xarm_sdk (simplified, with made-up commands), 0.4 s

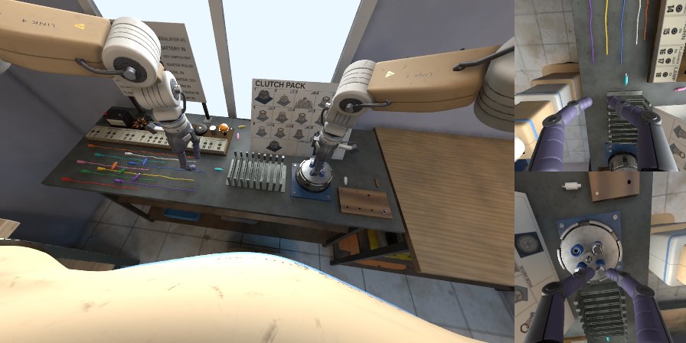R 445 -142 930, 0 0 -100, -98 18 0, 16, tips 0 -16 146, 0 16 147. L 373 249 992, 0 0 -100, 100 0 0, 23, tips 0 20 146, 0 -20 147. Base. Head 8 57. Camera 88 11 1427, 53 8 -84, 14 -99 0
right.set_servo_cartesian([444.9, -141.7, 929.7, 179.7, 0.1, -100.2])
right.set_gripper_position(107)
right.move_thumb(0.0, -16.4, 145.9)
right.move_index(0.0, 16.1, 146.9)
left.set_servo_cartesian([372.8, 249.4, 991.5, -180.0, 0.2, 90.2])
left.set_gripper_position(158)
left.move_thumb(0.0, 20.0, 146.2)
left.move_index(0.0, -20.1, 146.7)
base.move(0.0, 0.0, 0.0)
head.move(8.1, 57.4)

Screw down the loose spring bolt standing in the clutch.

right.set_servo_cartesian([445.2, -142.4, 929.0, 180.1, 0.2, -46.3])
right.move_thumb(0.0, -16.1, 145.8)
right.move_index(0.0, 16.4, 147.0)
left.set_servo_cartesian([372.7, 249.4, 991.5, -179.9, 0.1, 90.2])
left.move_thumb(0.0, 20.1, 146.3)
left.move_index(0.0, -20.2, 146.7)
